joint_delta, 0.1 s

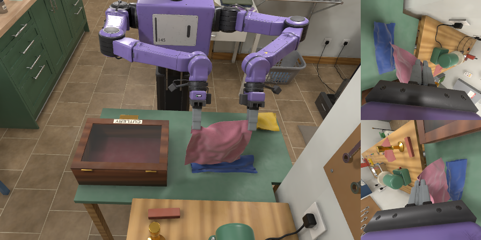R joints 97 2 87 76 -92 -94 15, 612 87 268, 63 1 -78, -78 -1 -63, 3. L joints 108 64 74 109 -92 -73 -16, 610 282 269, 63 1 -78, 78 1 63, 6. Torso joints 844. Base. Camera 1200 9 931, -68 2 -73, -1 100 4

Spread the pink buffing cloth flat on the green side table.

R465478478430405579455501 L453467491436405597484501 B500500500
